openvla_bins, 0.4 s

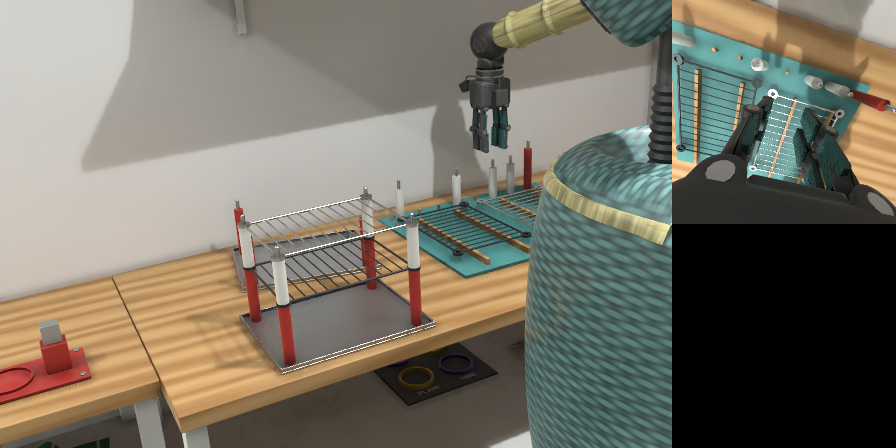R 363 -195 1762, 8 93 36, 91 -21 35, 39. Base. Camera 651, -8 -93 -36

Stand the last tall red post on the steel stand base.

182 106 174 129 127 129 88 128 128 128
